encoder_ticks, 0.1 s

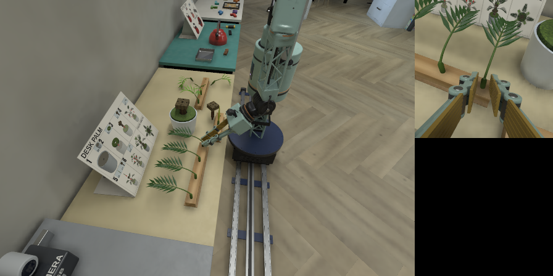R joints -83 61 123 -116 50 5, 342 662 797, 72 20 -67, 27 -96 0, 24. Torso joints 193. Base. Camera 229 1385 1583, 10 -68 -72, -99 -17 2
1099,2744,3451,732,2618,2109,24,193,0,0,2048

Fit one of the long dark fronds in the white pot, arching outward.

1110,2754,3450,703,2626,2128,24,193,0,0,2048
